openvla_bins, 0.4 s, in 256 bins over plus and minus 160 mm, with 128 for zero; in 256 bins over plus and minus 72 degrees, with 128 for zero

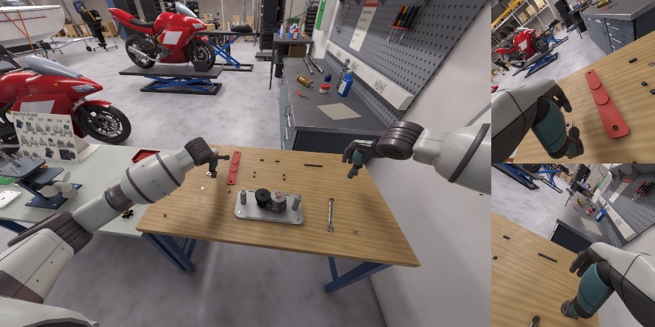R 439 14 690, 1 71 70, 29 -67 68, 68, tips 21 13 153, 34 102 155, 9 102 154. L -156 33 836, 0 71 70, 8 70 -71, 22, tips 24 -28 134, 25 -88 136, 9 -54 92. Base. Camera 670, 0 -72 -70

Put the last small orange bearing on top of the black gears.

128 128 128 128 128 128 148 128 128 128 128 128 128 128 128 128 100 134 158 128 127 127 47 128 128 128 128 128 128 128 128 128 128 128 128
